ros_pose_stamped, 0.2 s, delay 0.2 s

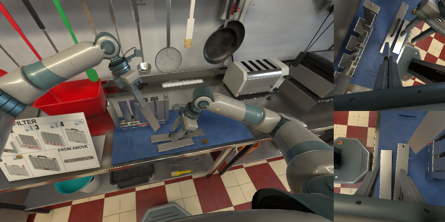R 469 -120 128, 3 38 -92, 100 -8 0, 51. L 555 7 283, -15 -29 -95, -81 -52 28, 1. Base. Head -12 49. Camera 133 -17 709, 64 -13 -75, -20 -98 0
right_pose: {position: {x: 0.4687, y: -0.1203, z: 0.1282}, orientation: {x: -0.721, y: -0.665, z: -0.144, w: 0.132}}
right_gripper: {position: 0.0514}
left_pose: {position: {x: 0.5554, y: 0.0072, z: 0.2833}, orientation: {x: 0.871, y: -0.464, z: 0.002, w: 0.163}}
left_gripper: {position: 0.0011}
base: {forward: 0.0000, left: 0.0000, turn_left: 0.000}
head: {pan: -0.202, tilt: 0.851}

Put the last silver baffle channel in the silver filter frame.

right_pose: {position: {x: 0.4592, y: -0.1281, z: 0.0951}, orientation: {x: -0.682, y: -0.708, z: -0.127, w: 0.135}}
left_pose: {position: {x: 0.5564, y: 0.0522, z: 0.2714}, orientation: {x: 0.798, y: -0.596, z: 0.067, w: 0.062}}
left_gripper: {position: 0.0002}
head: {pan: -0.199, tilt: 0.851}
